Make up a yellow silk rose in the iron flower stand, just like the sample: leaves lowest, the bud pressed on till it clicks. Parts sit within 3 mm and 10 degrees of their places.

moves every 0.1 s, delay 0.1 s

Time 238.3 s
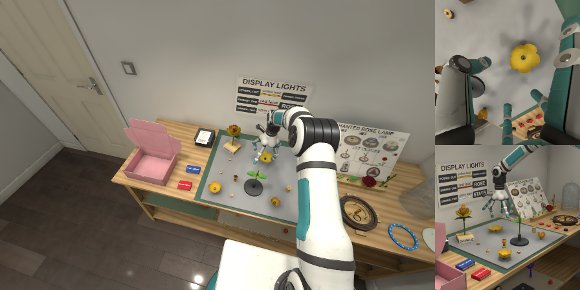C549 R572703416500600499592500461101t500441647i612463629m534547647r466547646l389464631e563589330

R513526518l496499496
R510526514l496499496
R506520508l498499498
R503512502l498499498
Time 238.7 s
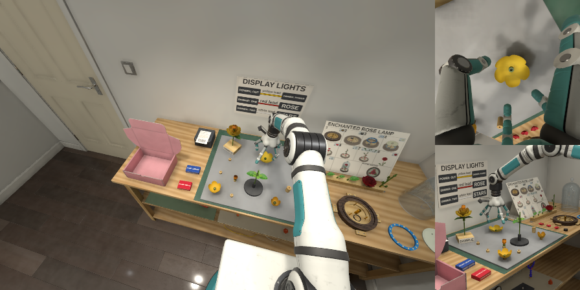C549 R577715423500600499592500461102t500441647i612463629m535548647r465548646l389464631e565605334

R501505499
Rl499500499
R501500499500500500500
R501499499
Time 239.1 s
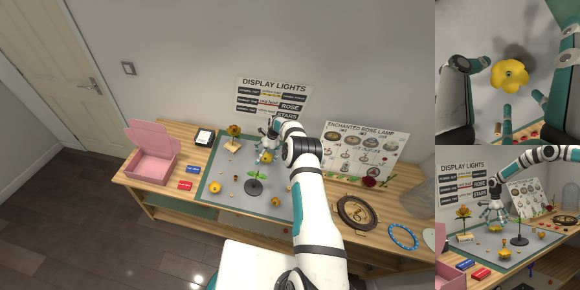C549 R577717424500600500592500461102t500441647i612463629m535548647r465548646l388463630e565607334

hold
Rl498499498
hold
hold
